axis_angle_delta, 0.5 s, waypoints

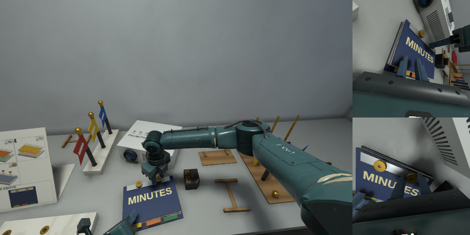R 480 -96 51, 1 1 -100, 49 -87 0, 33. L 376 26 50, 68 -46 -57, -5 -81 59, 19. Base. Head -22 34. Camera 111 -33 605, 77 -31 -56, -37 -93 0

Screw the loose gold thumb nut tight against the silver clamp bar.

right position: -0.1 -0.1 -0.1; rotation: 0.00 0.01 -1.00 44.5; gripper: 0.0
left position: 0.0 0.2 -0.4; rotation: 0.42 0.88 0.24 0.7; gripper: 2.1
base: 0.0 0.0 0.0
